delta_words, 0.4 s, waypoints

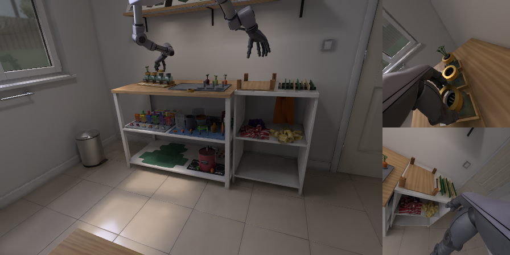R 359 75 1237, 0 100 0, 80 0 60, 96, tips 15 -12 123, 26 105 124, 5 106 125, -16 106 122, -40 102 103. L -303 209 2022, 0 100 -1, 92 0 -38, 52, tips 15 -11 125, 23 -78 125, 5 -77 125, -12 -43 56, -28 -40 51. Base. Camera 1206, -2 37 93, 100 6 0

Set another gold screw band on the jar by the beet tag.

R down 1 L left 8 down 4 near 2 tipaway 5 tipright 11 close 14t502478497i499511499m500509498r500500500l500501501 B500500500
